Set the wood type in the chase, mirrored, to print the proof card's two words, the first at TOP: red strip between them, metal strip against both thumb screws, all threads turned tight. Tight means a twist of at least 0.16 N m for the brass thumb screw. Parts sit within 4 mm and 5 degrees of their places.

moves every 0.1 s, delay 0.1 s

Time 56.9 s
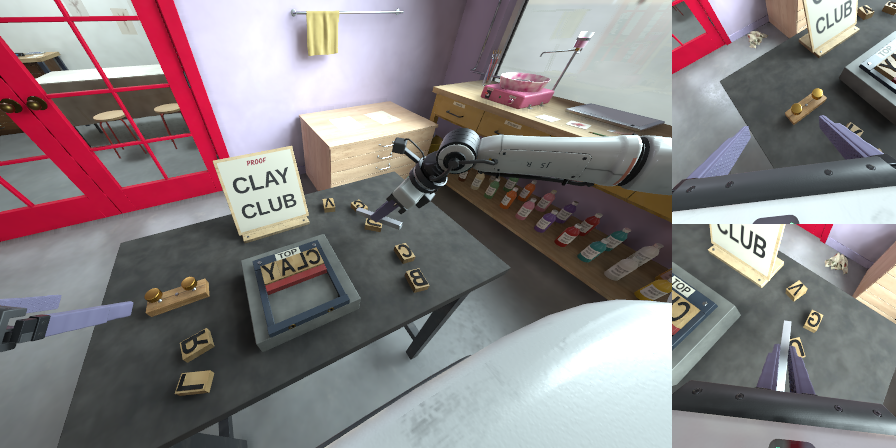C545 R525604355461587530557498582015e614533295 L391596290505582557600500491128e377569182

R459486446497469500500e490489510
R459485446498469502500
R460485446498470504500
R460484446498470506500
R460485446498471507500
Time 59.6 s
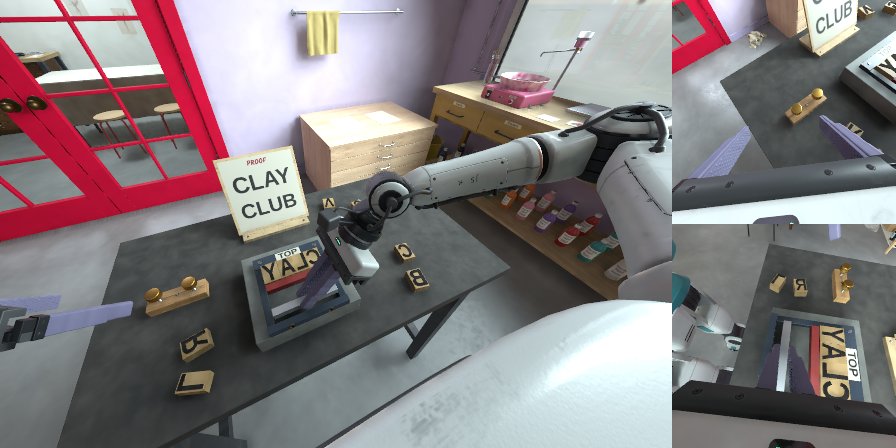C545 R483608298445580475458500591015e592534313 L391596290505582557600500491128e377569182

hold
hold
R500500500500500500510
R500500500500500500505
hold
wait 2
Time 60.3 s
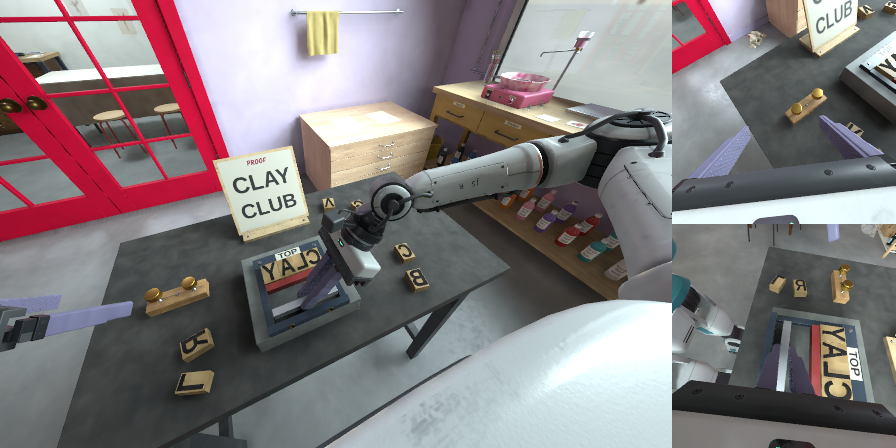C545 R483609298444579475459500591015e593535313 L391596290505582557600500491128e377569182

hold
R500497500e500494500
R500492500e499492500
R499490501e502496499
R499491502e502499499
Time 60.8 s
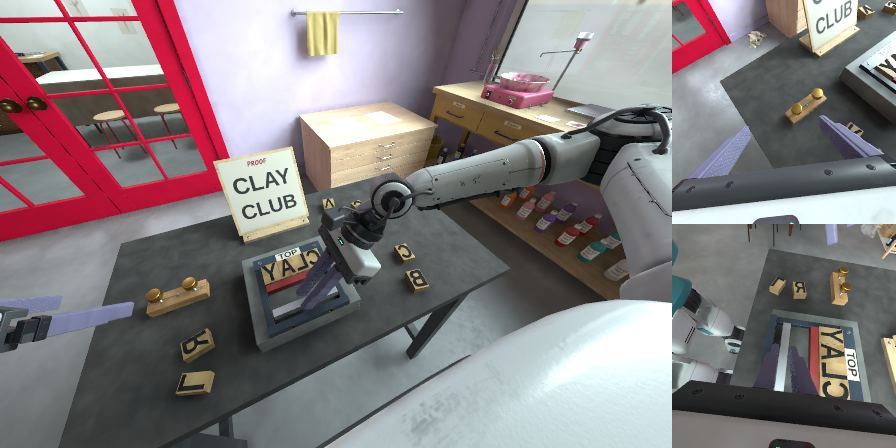C545 R483607298444579475459500591020e593534312 L391597290505582557600500491128e377569182

R498494504500500500480e500500500
R496496509e496497502
R495500510
R495501510
R497504507
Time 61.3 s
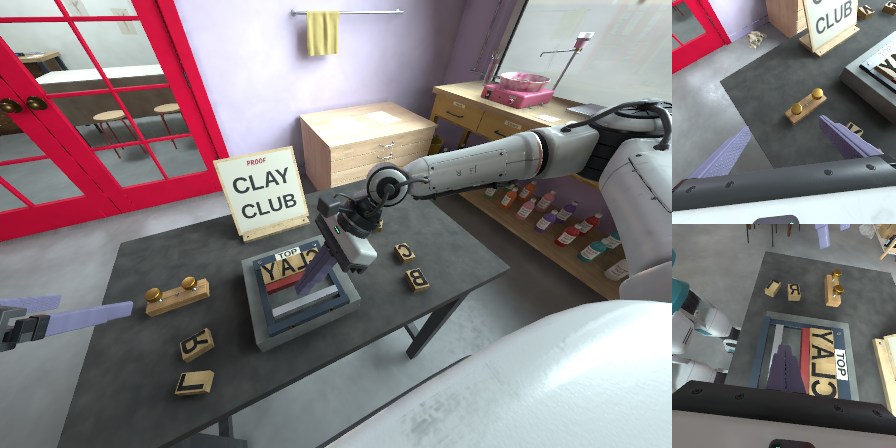C545 R481604302444579475459500591000e592532313 L391596290505582557600500491128e377569182

R499508504
R500510501
R500509499
R501505497
R503502494
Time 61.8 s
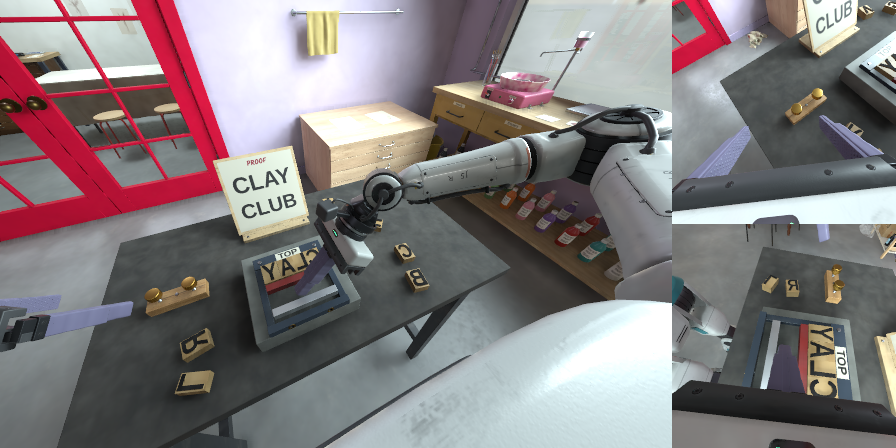C545 R480608303444579475459500591000e590534314 L391596290505582557600500491128e377569182

R504501493
R503500493
R503500494
R502500495
R501500497
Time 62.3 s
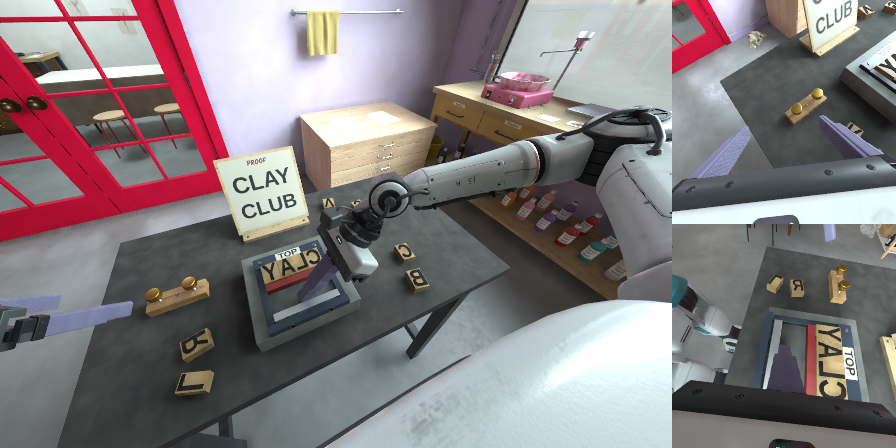C545 R482608300444579475459499591000e592534313 L391596290505582557600500491128e377569182

R501500498
R500500500
R499499501
R499498501
hold
